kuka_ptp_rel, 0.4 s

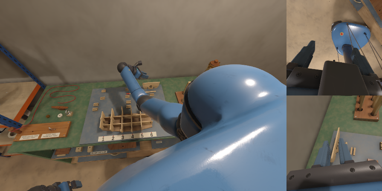R joints 9 40 61 -53 -101 -97, 609 -478 1091, -20 -77 -61, -97 23 2, 25. L joints 19 -22 137 0 -115 -19, 271 281 985, 0 0 -100, 0 -100 0, 94. Torso joints 796. Base. Head -38 53. Camera 89 -46 1713, 47 -37 -80, -62 -79 0

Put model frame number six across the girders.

R: PTP_REL {A1 5.25, A2 10.73, A3 -12.14, A4 -2.69, A5 -6.07, A6 6.95}
